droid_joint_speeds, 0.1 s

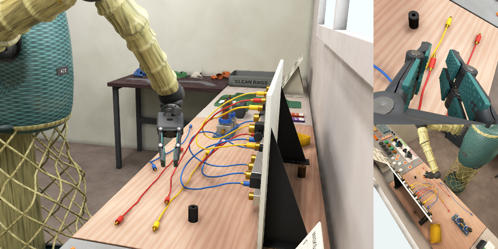R joints 111 14 44 113 81 88 -16, 667 -133 122, 25 -66 -71, -94 -34 -1, 25. Torso joints 711. Camera 1089 -1113 527, -34 90 -27, 94 35 0

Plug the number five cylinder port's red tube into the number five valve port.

[-0.15, -0.03, -0.10, -0.08, -0.12, -0.09, 0.06, 0.77, 0.000]
